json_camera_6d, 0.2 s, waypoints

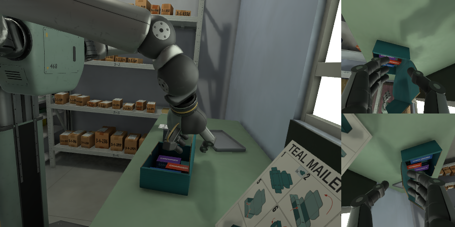R 58 83 561, 19 66 73, -90 -18 40, 41, tips 0 -30 145, 23 28 147, 0 28 147, -23 28 146. L 54 23 993, -4 92 -38, 100 6 6, 40, tips 0 30 145, 23 -28 146, 0 -28 146, -23 -28 147. Base. Camera 1218, 7 -97 -23
{"right": {"position": [0.058, 0.083, 0.561], "rotation": [-0.400, 0.727, -0.558, -0.896, -0.185, 0.403], "gripper": 0.041, "thumb": [0.000, -0.030, 0.145], "index": [0.023, 0.028, 0.147], "middle": [0.000, 0.028, 0.147], "ring": [-0.023, 0.028, 0.146]}, "left": {"position": [0.054, 0.023, 0.993], "rotation": [-0.081, 0.376, 0.923, 0.996, 0.064, 0.062], "gripper": 0.040, "thumb": [0.000, 0.030, 0.145], "index": [0.023, -0.028, 0.146], "middle": [0.000, -0.028, 0.146], "ring": [-0.023, -0.028, 0.147]}, "base": [0.000, 0.000, 0.000]}

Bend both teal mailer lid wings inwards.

{"right": {"position": [0.056, 0.083, 0.560], "rotation": [-0.401, 0.727, -0.557, -0.895, -0.182, 0.407], "gripper": 0.041, "thumb": [0.000, -0.031, 0.145], "index": [0.023, 0.029, 0.147], "middle": [0.000, 0.028, 0.147], "ring": [-0.023, 0.029, 0.146]}, "left": {"position": [0.096, 0.002, 0.982], "rotation": [-0.124, 0.400, 0.908, 0.992, 0.052, 0.112], "gripper": 0.041, "thumb": [0.000, 0.031, 0.145], "index": [0.023, -0.028, 0.146], "middle": [0.000, -0.028, 0.146], "ring": [-0.023, -0.028, 0.146]}, "base": [0.000, 0.000, 0.001]}
